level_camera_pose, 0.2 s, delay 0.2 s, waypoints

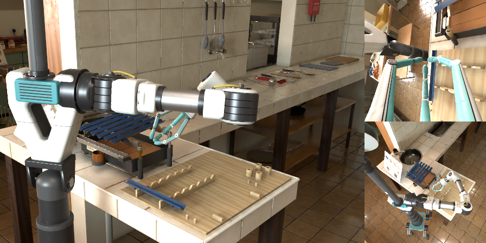R -87 532 1427, -71 70 -11, 67 72 19, 16, tips 0 -15 199, 13 7 199, -12 7 199. Base. Camera 743, 1 31 95, 100 -2 0
R478633607429570489567572519016t500500500i500500500m500500500 B500500500

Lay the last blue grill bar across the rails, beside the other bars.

R482647593440571463558571540016i501500500m499500500 B501500500
